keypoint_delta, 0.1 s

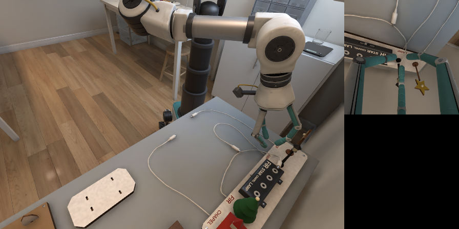R 310 390 304, 33 94 -11, 82 -22 53, 26, tips 0 -19 199, 17 10 199, -16 10 200. Base. Camera 473, 3 70 72, 100 -5 0

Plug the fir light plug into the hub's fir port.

R529523518482499480484510496t500500500i500500500m500500500 B500500500
